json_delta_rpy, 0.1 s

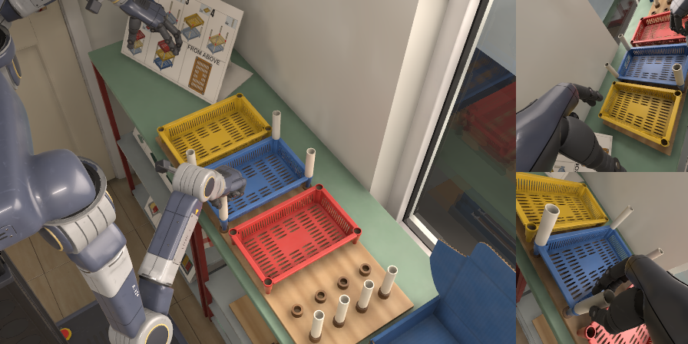R 410 -98 143, 0 0 -100, 89 45 0, 13, tips 16 31 124, 24 59 126, 6 59 125, -10 42 56, -22 42 51. L 458 280 328, 0 0 -100, -73 69 0, 96, tips 15 12 123, 24 -105 124, 6 -106 125, -10 -40 66, -21 -39 60. Base. Camera 37 -785 1215, 36 52 -78, 82 -57 0

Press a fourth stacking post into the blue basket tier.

{"right": {"position": {"x": 0.1, "y": -0.2, "z": -2.4}, "grip": 0.00}}
